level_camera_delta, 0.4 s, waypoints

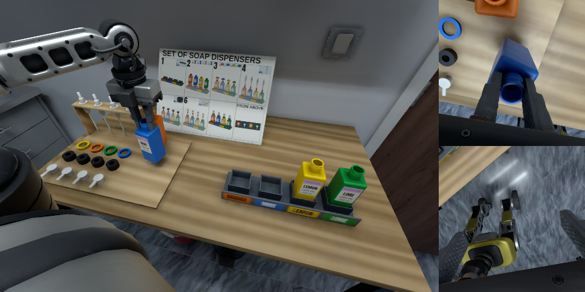R 331 24 5, 0 100 0, 80 0 -60, 110. L -200 304 425, 0 100 0, 98 0 -21, 25. Base. Head 37 42. Camera 469, 0 67 74, 100 0 0

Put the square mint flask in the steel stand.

R501500500 L639482458500490500490 B500500500 E499499
